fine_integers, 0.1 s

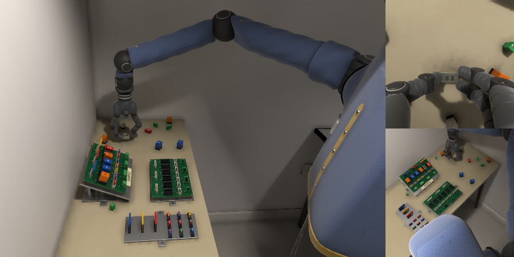R 956 -326 42, 1 0 -100, 86 51 1, 26, tips 0 -26 176, 15 24 178, -15 23 178. Base. Camera 312 746 748, 25 -84 -47, -94 -32 7
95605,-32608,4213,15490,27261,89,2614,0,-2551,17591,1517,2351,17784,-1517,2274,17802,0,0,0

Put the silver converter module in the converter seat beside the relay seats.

93026,-31252,4968,11167,29318,113,1163,0,-1878,17340,1517,1853,17661,-1517,1818,17654,-6,14,2
